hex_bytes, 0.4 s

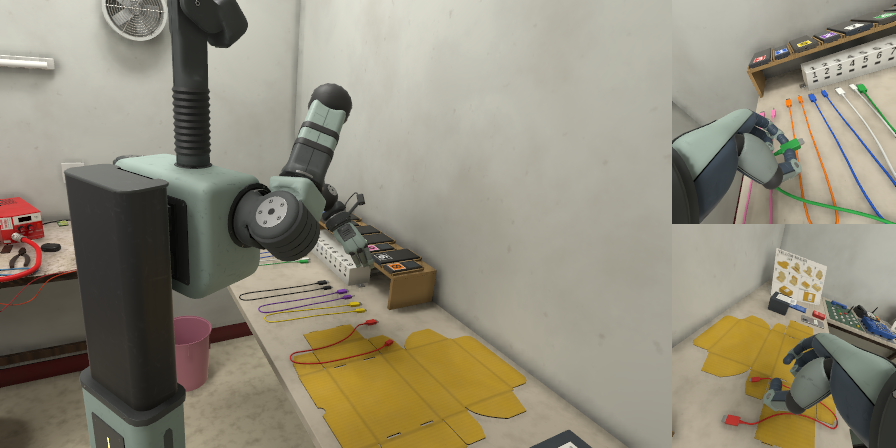R 115 452 991, 48 87 13, 28 -1 -96, 14, tips 14 21 91, 14 58 91, 5 37 62, -9 34 55. L -301 573 1496, 36 86 -36, -70 0 -72, 3, tips 15 -27 90, 15 -48 92, 6 -38 52, -9 -36 47. Base. Camera 647, 3 33 94, 100 -8 0

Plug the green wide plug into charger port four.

800800800800800800D278008008008008008008008008008008008008CA81A87C7F0806817FFF80A80E80C800800800800800800800800800871874820
